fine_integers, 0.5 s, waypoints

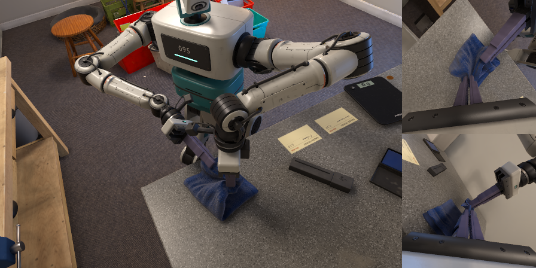R 403 266 99, 27 94 -22, 70 -3 72, 4. L 426 344 101, 1 -1 -100, -87 -49 0, 6. Camera 743 556 741, -48 -44 -75, -57 81 -11
40322,26561,9883,-11002,-19636,-17508,449,42575,34450,10149,27041,-15851,164,583

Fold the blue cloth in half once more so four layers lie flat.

37633,27598,6954,-7927,-22715,-19172,35,40231,35552,7329,26673,-16572,42,0
